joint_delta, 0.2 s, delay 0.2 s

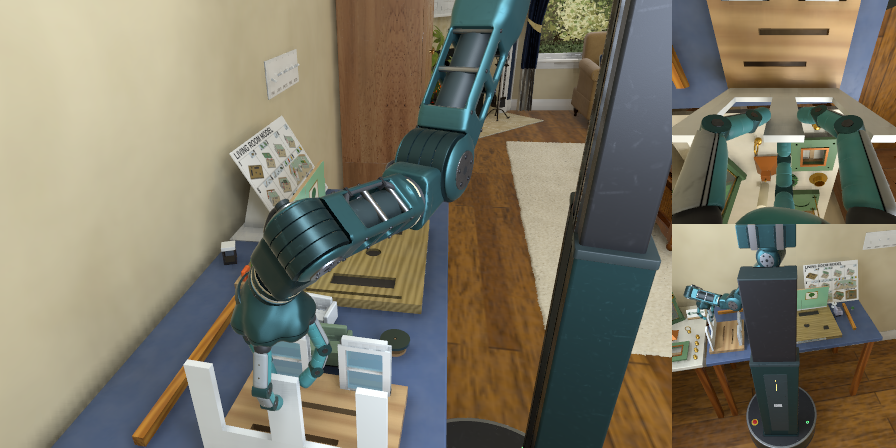R joints -75 31 67 -40 -101 -90, 267 430 189, 0 0 -100, -93 37 0, 37, tips 0 -27 152, 23 13 152, -23 14 152. Torso joints 835. Base. Camera 13 805 631, 37 -82 -44, -92 -39 -5

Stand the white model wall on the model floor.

R500500497500504503492t500505500i496498500m504498500 B500500500
